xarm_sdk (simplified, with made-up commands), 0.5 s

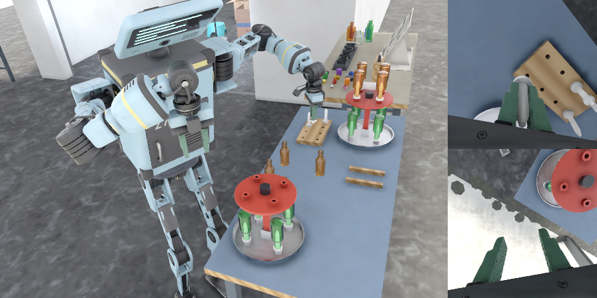R 455 -126 453, 1 0 -100, 26 97 0, 46. L 173 610 165, 0 1 -100, -88 47 0, 13. Base. Camera 1230 -495 995, -72 43 -54, 56 82 -11
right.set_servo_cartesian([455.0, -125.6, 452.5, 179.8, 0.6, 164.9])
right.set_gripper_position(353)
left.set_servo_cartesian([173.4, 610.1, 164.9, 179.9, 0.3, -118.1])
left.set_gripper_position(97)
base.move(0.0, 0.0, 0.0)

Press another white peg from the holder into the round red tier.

right.set_servo_cartesian([455.1, -125.6, 453.6, 179.7, 0.7, 164.9])
left.set_servo_cartesian([225.5, 499.6, 198.3, 180.0, 0.0, -121.6])
left.set_gripper_position(0)
base.move(0.0, -0.1, 0.0)
